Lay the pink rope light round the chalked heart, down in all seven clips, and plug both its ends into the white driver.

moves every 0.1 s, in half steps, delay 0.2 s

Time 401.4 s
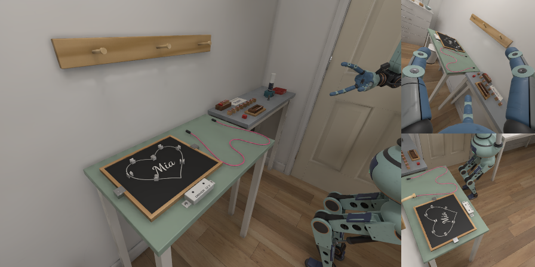C530 R665553466402507482481493598142t500418647i571541647m429541647e709470447

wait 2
B501502500
B501505500
B502508501
B503510501
B504512501
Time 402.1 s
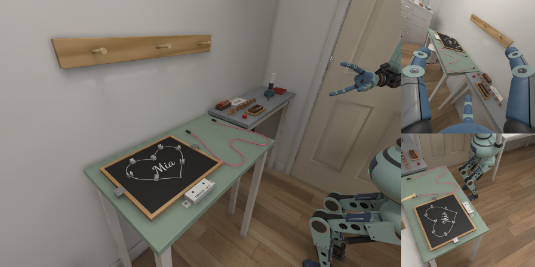C530 R663553464402507482481493598142t500418647i571541647m429541647e707470446

B504514501
B504516502
B505518502
B506521502
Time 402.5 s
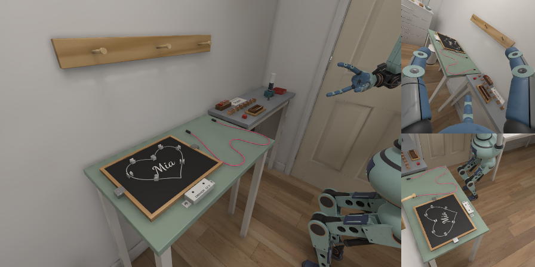C530 R657553461402507481481493598142t500418647i571541647m429541647e701470444

B507523502
B507525502
B508527502
B508528503
